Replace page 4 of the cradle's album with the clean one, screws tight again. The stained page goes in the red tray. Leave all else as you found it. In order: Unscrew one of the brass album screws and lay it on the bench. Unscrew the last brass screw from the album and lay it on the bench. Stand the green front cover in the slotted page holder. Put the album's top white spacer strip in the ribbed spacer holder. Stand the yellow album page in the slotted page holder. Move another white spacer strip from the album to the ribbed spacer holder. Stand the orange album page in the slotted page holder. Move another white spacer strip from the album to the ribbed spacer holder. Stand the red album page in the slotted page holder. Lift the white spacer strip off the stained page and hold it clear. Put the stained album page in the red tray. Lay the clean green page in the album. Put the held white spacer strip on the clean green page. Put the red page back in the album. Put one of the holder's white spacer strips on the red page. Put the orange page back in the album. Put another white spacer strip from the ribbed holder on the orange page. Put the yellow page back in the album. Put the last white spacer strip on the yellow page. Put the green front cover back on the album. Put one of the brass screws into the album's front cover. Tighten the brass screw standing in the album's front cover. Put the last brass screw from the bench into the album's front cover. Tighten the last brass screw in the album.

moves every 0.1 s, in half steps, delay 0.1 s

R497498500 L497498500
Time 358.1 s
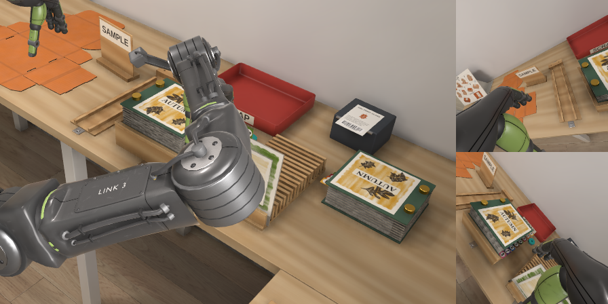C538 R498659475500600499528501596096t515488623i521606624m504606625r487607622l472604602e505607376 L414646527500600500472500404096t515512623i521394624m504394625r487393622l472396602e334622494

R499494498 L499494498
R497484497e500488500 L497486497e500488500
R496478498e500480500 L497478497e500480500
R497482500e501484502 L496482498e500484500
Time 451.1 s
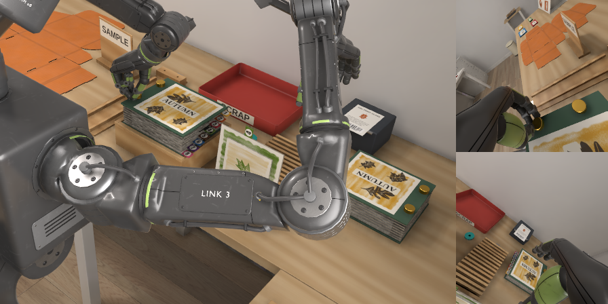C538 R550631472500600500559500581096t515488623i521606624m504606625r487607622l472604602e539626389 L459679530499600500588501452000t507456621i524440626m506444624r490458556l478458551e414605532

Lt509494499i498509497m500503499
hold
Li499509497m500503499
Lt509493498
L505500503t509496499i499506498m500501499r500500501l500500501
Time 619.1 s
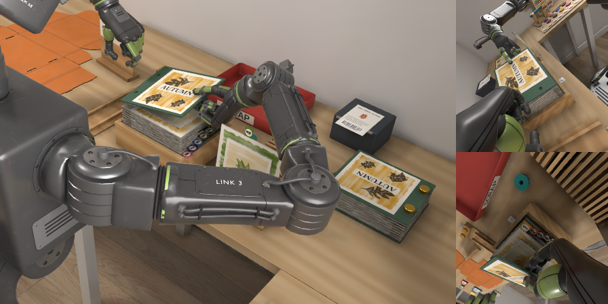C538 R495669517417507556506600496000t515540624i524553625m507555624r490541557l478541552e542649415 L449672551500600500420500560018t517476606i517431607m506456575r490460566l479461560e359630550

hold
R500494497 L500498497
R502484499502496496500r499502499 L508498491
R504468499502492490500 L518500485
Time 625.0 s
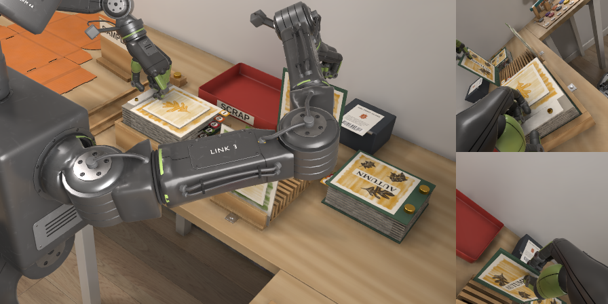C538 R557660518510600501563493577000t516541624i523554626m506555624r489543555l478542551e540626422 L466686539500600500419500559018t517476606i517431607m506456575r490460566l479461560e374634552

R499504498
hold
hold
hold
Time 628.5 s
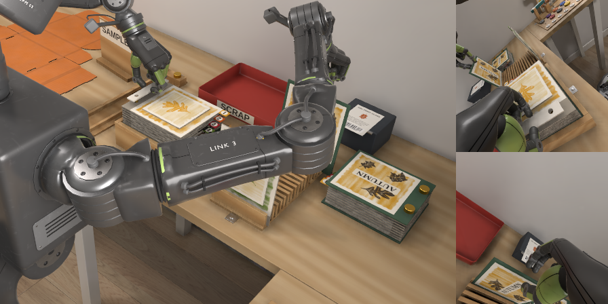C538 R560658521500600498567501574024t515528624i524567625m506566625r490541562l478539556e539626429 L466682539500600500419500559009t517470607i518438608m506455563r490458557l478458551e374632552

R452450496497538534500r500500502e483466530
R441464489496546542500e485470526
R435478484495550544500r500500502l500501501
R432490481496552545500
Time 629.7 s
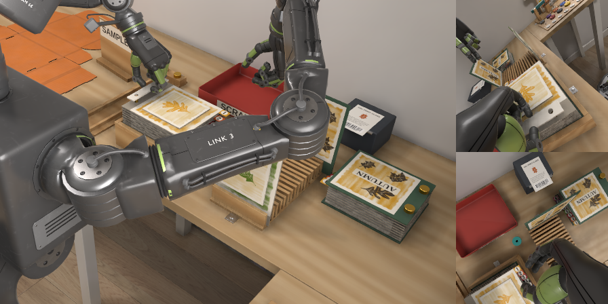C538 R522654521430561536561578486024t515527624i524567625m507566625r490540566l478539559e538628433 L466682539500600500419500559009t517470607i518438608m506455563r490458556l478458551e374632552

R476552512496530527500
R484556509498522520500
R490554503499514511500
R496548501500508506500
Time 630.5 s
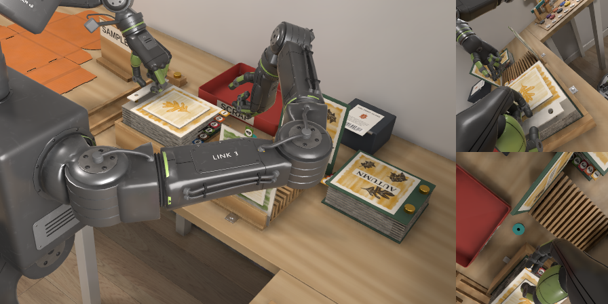C538 R516673524428547552538588472024t515527624i524567625m507566625r490540566l478539559e540639430 L466682539500600500419500559009t517470607i518438608m506455563r490458556l478458551e373632552

hold
hold
R499508498 L494488502500498500500
R499522498 L492478509500494500500
R499536498 L488474523500484500500e482484497
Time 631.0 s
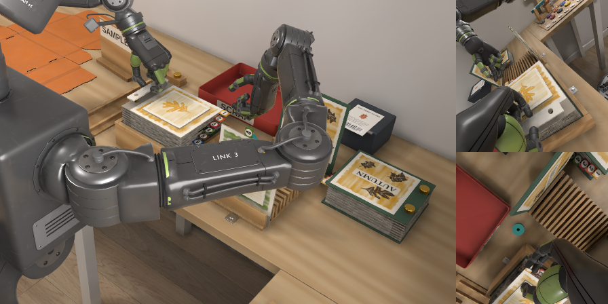C538 R516675524428547551538588472024t515527624i524567625m507566625r490540566l478539559e540640430 L465680540500600500418500557009t517470607i518438608m506455563r490458556l478458551e373631552

R497542500502502499500 L482478538500474500500e473484496
R493536504 L477488556500460500500e462488495
R486522509 L474496569500448500500e458488493
R482508513 L472504578500442500500
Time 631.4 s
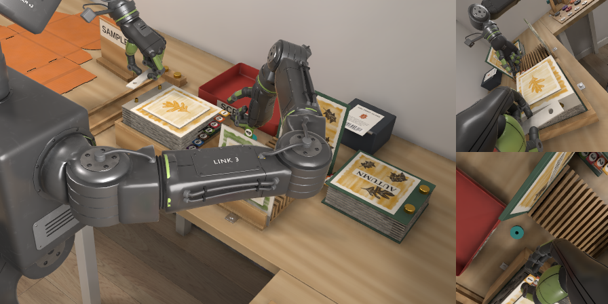C538 R515683525429547552538588472024t515527624i524567625m507566625r490540566l478539559e540643430 L461677551500600500405500532009t517470607i518438608m506455563r490458556l478458551e365628551

R481500511 L473510580502440499500
R485492507 L475514576502440499500
R491484502 L480518566500440500500
R495480494 L488526554500438500500e493484495
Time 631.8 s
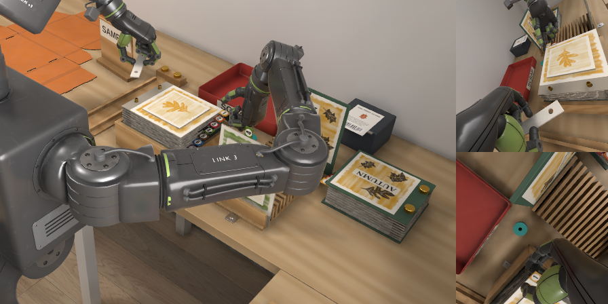C538 R512682527429547552538588472024t515527624i524567625m507566625r490540566l478539559e539643432 L456681568500600500401500488009t517470607i518438608m506455563r490458556l478458551e358627550

R493480488 L493532542501438502500
R489484481 L497538531501438502500
R482488479 L502542524500438500500
R477488482e504490486 L502542522502442499500
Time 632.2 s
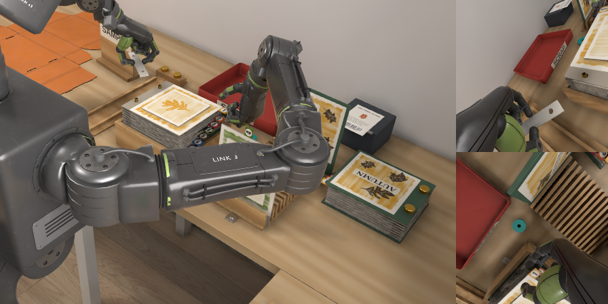C538 R510679524429547553538588472024t515527624i524567625m507566625r490540566l478539559e540642430 L455689576500600500416499445009t517470607i518438608m506455563r490458556l478458551e361625550

R474486488 L502544522502446499500
R468488496m499501501 L501548517500454500500
R467490501501498502500 L499550511500466500500
R463490497503498503500 L500548506500482500500
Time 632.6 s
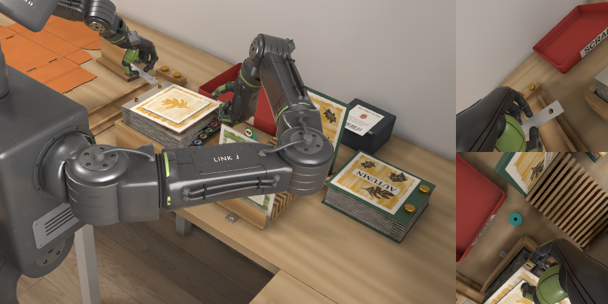C538 R505677523429547552538588472025t515527624i524567625m506567625r490540566l478539559e540640429 L456698579500600500437500423009t517470607i518438608m506455563r490458556l478458551e367627551

R463492487505498506500 L498546501500492500500
R464494478506496510500 L499536498
R465498474507496512500 L500524497
R472498479508496509500 L500514497
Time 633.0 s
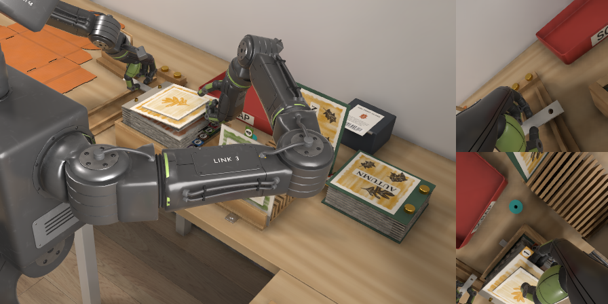C538 R497676520425541552534591477025t515527624i524567625m506567626r490540566l478539559e541642426 L456707580500600500441500419009t517470607i518438608m506455563r490458556l478458551e369632552

R479498484506498508500 L500506500
Le504496499
R496498495e500500500 L499498498
R499498498500498500500e500494503
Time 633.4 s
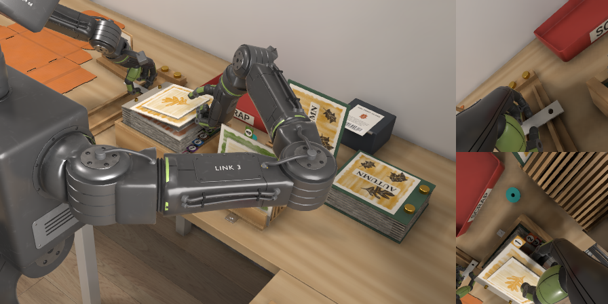C538 R494676518423536553530593480025t515527624i524567625m506567626r490540566l478539559e542644423 L456709580500600500441500419009t517470607i518438608m506455563r490458556l478458551e370632552

hold
hold
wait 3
R500500497
hold
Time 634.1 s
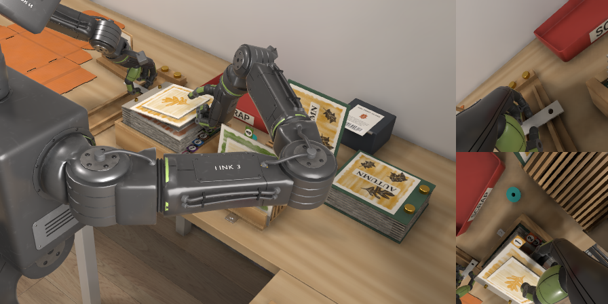C538 R494676518423536552530593480025t515527624i524567625m506567626r490540566l478539559e542643423 L456709580500600500441500419009t517470607i518438608m506455563r490458556l478458551e370632552

hold
hold
R499500498503500503500t500504500i500496500m500494499
R499502498506500508500
R500506497509500514500i500495500m500495500
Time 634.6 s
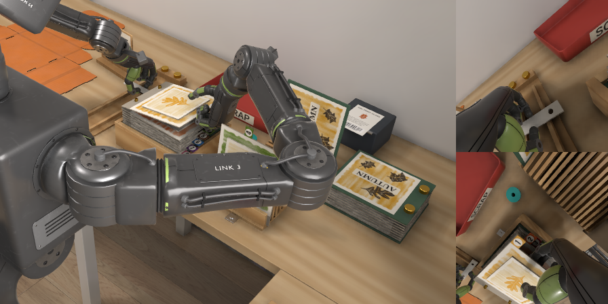C538 R494676518422533553527595482019t515530624i524564625m506563625r490540566l478539559e542645422 L456709580500600500441500419009t517470607i518438608m506455563r490458556l478458551e370632552

R500506497511500517500t500503500i500495500m500496500 L499498498
R502506499510502515500t500503500i500495500m500496500
R500506497509500511500i500495500m500495500
R497504500505500506500t500503500i500495500m500496500
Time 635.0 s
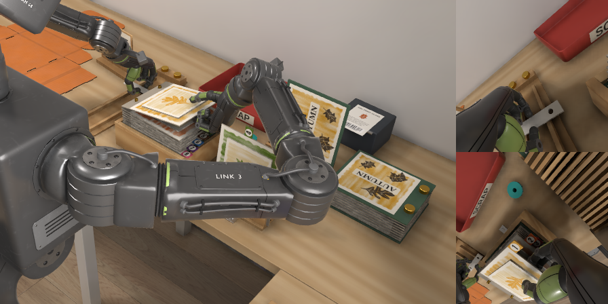C538 R494677517419521555517598489009t515533624i524558625m506557625r490540566l478539559e542649418 L456709580500600500441500419009t517470607i518438608m506455563r490458556l478458551e370632552

R496500501503500503500t500503500i500495500m500496500
R496498501504500505500t500503500i500495500m500496500
R497498500506500510500t500500501m500501500
R499498498507500512500t500505499i499498499m500499499r500500499
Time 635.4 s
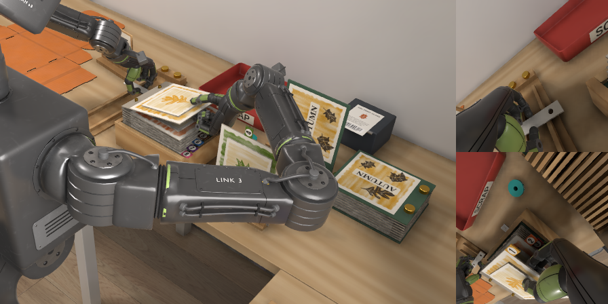C538 R494677518418517555514599491004t515534624i524554626m506553625r490540566l478539559e542651417 L456709580500600500441500419009t517470607i518438608m506455563r490458556l478458551e370632552

R499496498509500511500t501512496i498496498m500497498r500500497l501500497
R498496501506500508500t502516494i498495497m500495497
R500492506504500505500r500500497
R500490506503500503500t501515495i499492497m499492497r500500497l501500498
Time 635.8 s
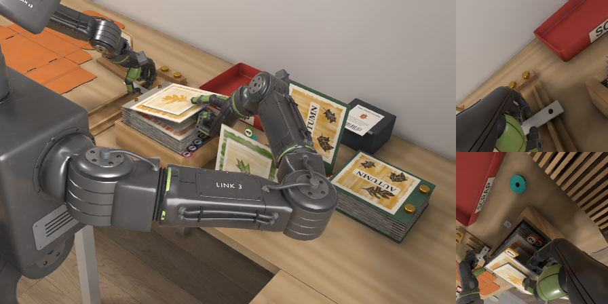C538 R494676518418509556508600495002t515536624i523554625m506553625r490540563l479539557e542652416 L456709580500600500441500419009t517470607i518438608m506455563r490458556l478458551e370632552

R498490501503500503500l501500498
R496490495503500503500r500500497l500500498
R494490492503500503500m500493497r500500497l500500498
R495490494503500503500
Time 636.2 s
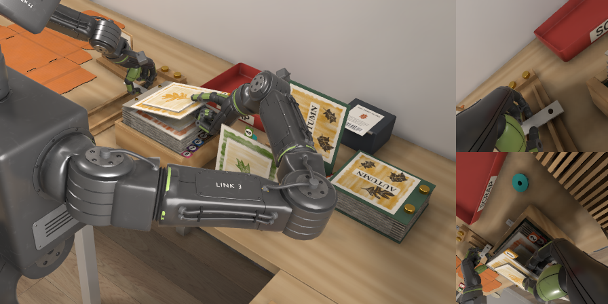C538 R494674518417506556505600497002t515536624i524553625m506552625r490540560l479540554e542653415 L456709580500600500441500419009t517470607i518438608m506455563r490458556l478458551e370632552

R499488498t502516494i498494498r500501497l500501498
R500488500501500502500
R498486501 Lt500494496i501507498r500499499
Ri498493497r500501499l500501499
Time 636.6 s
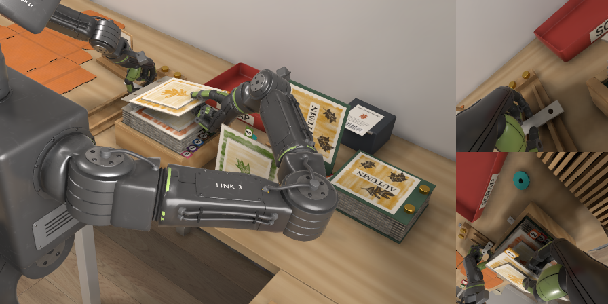C538 R494673518417505556504600497002t515536624i524553625m506553625r490541557l478540552e542652415 L456709580500600500441500419009t517470607i518438608m506455563r490458556l478458551e370632552

hold
hold
R503482497502496496500t501515495r500501499l500501499 Lt500497498i501504498
R506464495502492490500 Lt500500501i500501500
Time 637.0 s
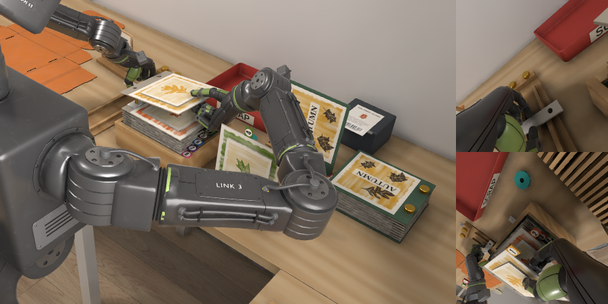C538 R494671518417506555505600498002t515536624i524553625m506553625r490541557l478542551e542652416 L456709580500600500441500419009t517469606i518437609m506455563r490457556l478458551e370632552

R512440493501488483500 Lt500503500i500498500
R518420493504482476500 Lt500505502i499496500
R529410494504476468500e499440533 L499492498t500508501i499491499m500501503r500501502l500501501e503502500
R542410494506470461500 L497482497t500504500i500494499m500500506r500503503l500502504e496490498
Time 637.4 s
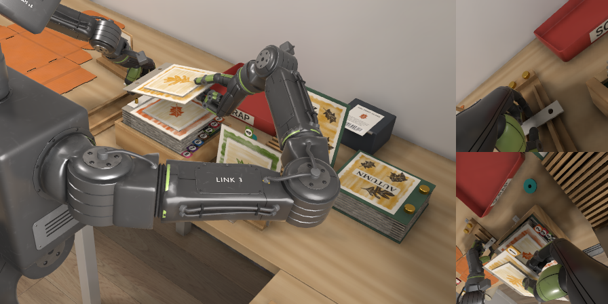C538 R498657516413519545522597502002t515536624i524553625m506552625r490542556l478542551e542643420 L456708580500600500441500419016t517474608i517433609m506455563r490457556l478459551e370632552

R553418495507466455500 L495466491500508500500i500497499m500500506r500502506l500501503
R561430495507462452500 L493450482500520500500t500500499m500500506r500501504l501501505
R566438497507462450500 L486432470502534499500m500501505
R567444496509462448500 L481420459502548499500m500501504r500500502l501501504
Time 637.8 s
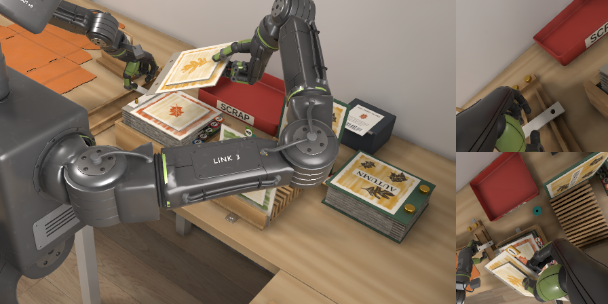C538 R512642515415548523552584517002t515536624i524553625m506552625r490542556l478542551e539629429 L455699577500600500431500428019t517476607i517430608m506456571r490459561l479460557e364627551

R566458494508462447500 L480418449500558500500m500500503r500500502
R567474493508460447500 L485422445498564501500r500500502l500500502
R569492492508460447500 L494434443500566500500m500500501r500500502e473486489
R569506489508462447500 L502450443500566500500r500500502
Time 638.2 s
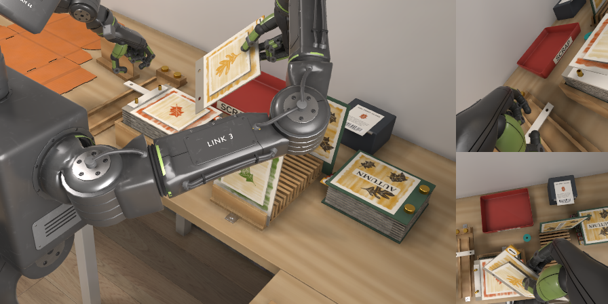C538 R525637513432573506570562537002t515536624i524553625m506552625r490542556l478542551e536621433 L451684567500600501408500460019t517476607i517430608m506456574r490460564l479461559e354623548

R566516489509462448500 L509462443500566500500r500500502
R564518486509462448500e510502471 L514470442498566501500
R558524485507464450500e512506464 L516472442500566500500
R551528486507466452500e513516460 L519476442500566500500
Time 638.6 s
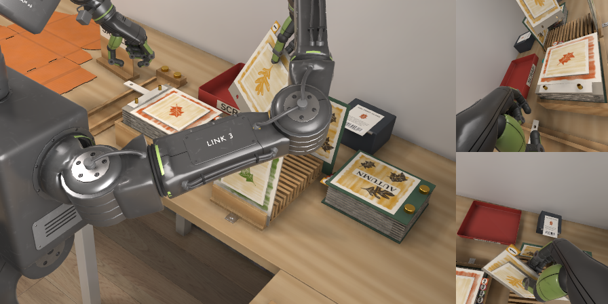C538 R542642511469595495573527563002t515536624i524553625m506552625r490542556l478542551e538622427 L454676553500600501401500513019t517477607i517430608m506456574r490460566l479461559e356624549

R538540486507468458500e515526459 L529486442500564500500
R527548488506472464500e514528457 L539496444500556500500
R515552490506478469500 L541508452500544500500
R506550492504482476500t500515495i499494498m499493496r499501500 L539516462500530500500
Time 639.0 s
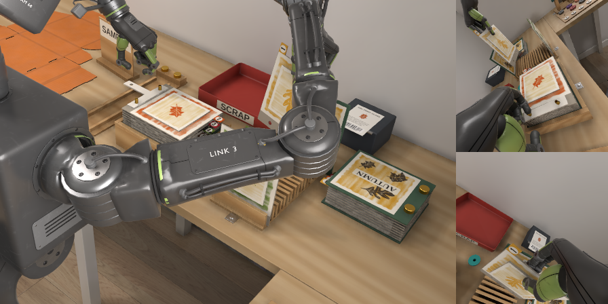C538 R550652508497600496562505578002t515536624i524553625m506553625r490542556l478542551e541627418 L462675542500600500415500552019t517477607i517430608m506456574r490460566l479461559e368626551

R500538494503488482500 L526518475500518500500
R497524497503492487500 L513514487
R496510498 L503508495
hold
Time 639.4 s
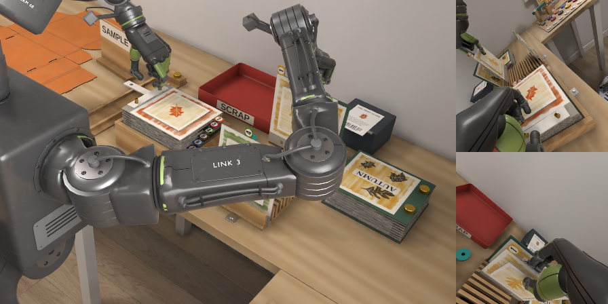C538 R551658508507600498557498582002t515537624i524554626m505553625r490543556l478542551e542631414 L466678538500600500419500559019t517477607i517430608m506456574r490460566l479461559e373628552

R499496498500500500500
R499496498
hold
R498500501497500500500 L497504500
R497504505496498498500 L497512500
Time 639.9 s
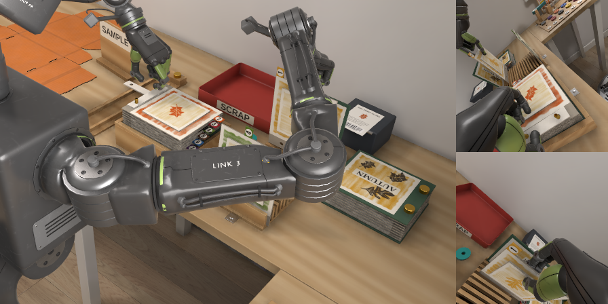C538 R551659508507600497557498582002t515537624i524554626m505553625r489543556l478542551e542631415 L466679538500600500419500558019t517477607i517430608m506456574r490460566l479461559e373628552

R495506507496498498500 L497522500
R497504505496500498500 L497528500e501510502
R497500503497500500500 L497528500e501508502
R497498500 L499522498499502498500e501510502
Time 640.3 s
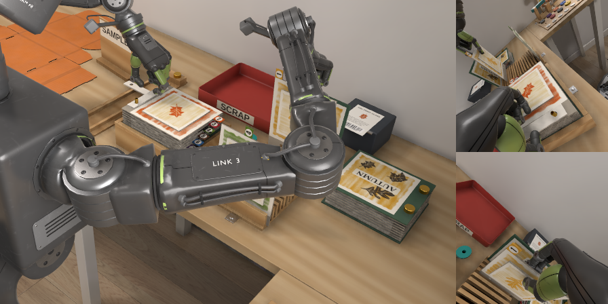C538 R551660509508599494556500583002t515537624i524554626m505553625r489543556l478542551e542630417 L466684539500600500419500558019t517477607i517430608m506456574r490460566l479461559e373630552

L499514498
L497508500500500500500
hold
hold
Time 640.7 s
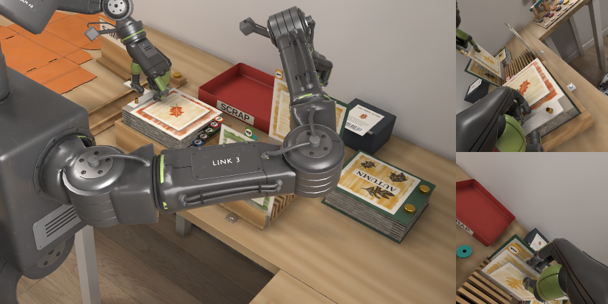C538 R550660509508600494556501583002t515537624i524554626m505553625r489543556l478542551e542631417 L466687539500600500419500559019t517477607i517430608m506456574r490460566l479461559e374631552

L499498498
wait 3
R497496500
R496496498
R494496500
R497498500
R497502500
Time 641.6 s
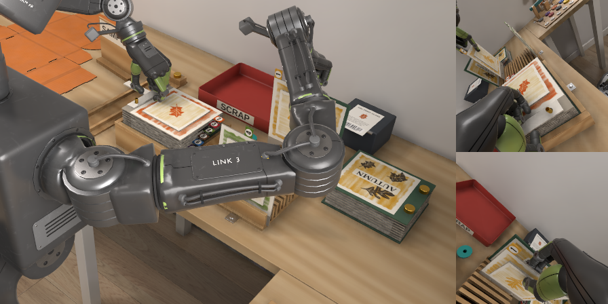C538 R550660509508600494556500583002t515537624i524554626m505553625r489543556l478542551e542631417 L466687539500600500419500559019t517477607i517430608m506456574r490460566l479461559e374632552

R499506498
R499508498
R499506498
R496504498
